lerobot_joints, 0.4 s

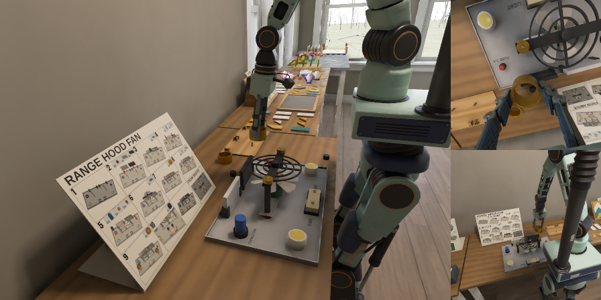R joints -35 19 -20 135 14 21 3, 379 96 193, 11 0 -99, -1 100 0, 56. Torso joints 444. Base. Camera 147 931 535, 35 -83 -44, -93 -37 -5
{"j1.pos": -35.5, "j2.pos": 19.5, "j3.pos": -20.4, "j4.pos": 135.2, "j5.pos": 13.7, "j6.pos": 20.8, "j7.pos": 3.2, "grip.pos": 41, "t1.pos": 443.8, "forward.pos": 0.0, "left.pos": 0.0, "turn_left.pos": 0.0}

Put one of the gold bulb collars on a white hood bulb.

{"j1.pos": -59.2, "j2.pos": 16.3, "j3.pos": -23.6, "j4.pos": 137.3, "j5.pos": 7.6, "j6.pos": 23.0, "j7.pos": 29.2, "grip.pos": 33, "t1.pos": 443.8, "forward.pos": -0.1, "left.pos": 0.0, "turn_left.pos": 0.0}
